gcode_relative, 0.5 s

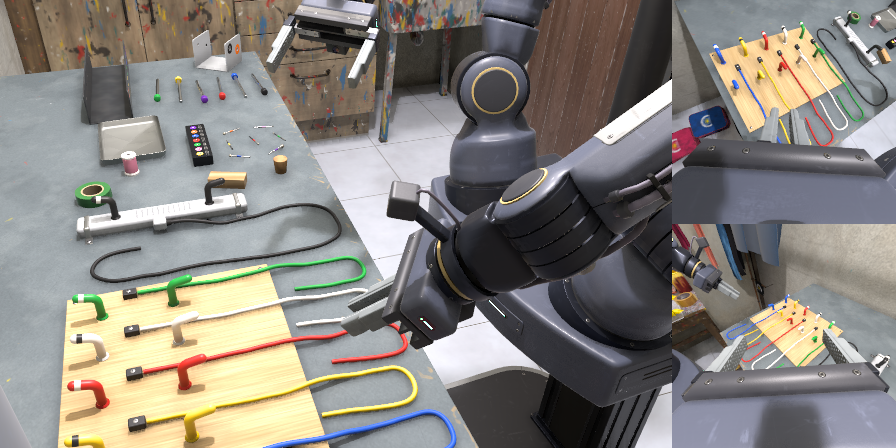R 353 -203 312, 63 66 -41, 74 -67 4, 110. L 433 160 199, 50 -50 -71, -62 -78 11, 15. Camera 624 584 639, -30 -76 -58, -93 36 0

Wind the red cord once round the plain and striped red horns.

T1 G91 G1 X0.3 Y0.0 Z-0.1
T2 G91 G1 X9.0 Y-55.9 Z-44.4 A5.3 B5.4 C8.8 S15.0
